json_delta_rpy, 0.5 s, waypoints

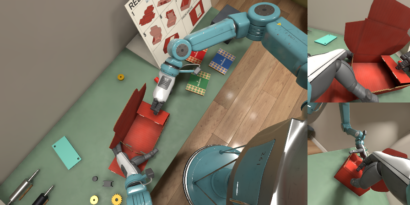R 492 -93 63, 2 38 -93, 4 92 38, 17, tips 15 24 124, 15 69 125, 6 43 74. L 508 54 31, -4 -81 -59, -98 -7 16, 96, tips 22 26 115, 22 -118 117, 4 -119 117. Base. Camera 417 109 770, 13 -29 -95, -91 -42 0

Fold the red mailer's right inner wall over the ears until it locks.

{"right": {"position": {"x": 2.4, "y": 5.2, "z": -21.0}, "rotation": {"roll": -16.0, "pitch": 0.8, "yaw": -0.1}, "thumb": {"thumb_x": 0.2, "thumb_y": -0.1, "thumb_z": 0.0}, "index": {"index_x": -1.0, "index_y": 2.0, "index_z": 0.0}, "middle": {"middle_x": -0.1, "middle_y": 0.0, "middle_z": -0.3}}, "left": {"position": {"x": -0.3, "y": -0.2, "z": -7.3}, "rotation": {"roll": 0.2, "pitch": -0.7, "yaw": 0.1}, "thumb": {"thumb_x": -8.0, "thumb_y": -0.8, "thumb_z": 0.5}, "index": {"index_x": -0.1, "index_y": 1.1, "index_z": 0.5}, "middle": {"middle_x": 0.0, "middle_y": 0.0, "middle_z": -0.1}}}
